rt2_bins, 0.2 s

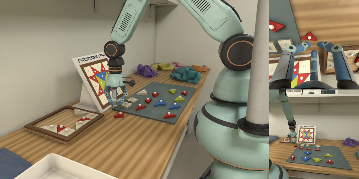R 448 56 71, 0 0 -100, 59 81 0, 22, tips 0 -19 147, 17 10 147, -16 9 146. Base. Camera 16 740 419, 42 -85 -33, -90 -44 1

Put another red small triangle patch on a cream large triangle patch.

0 119 119 121 128 128 136 216 128 128 128 128 128 128 128 128 128 128 128 128
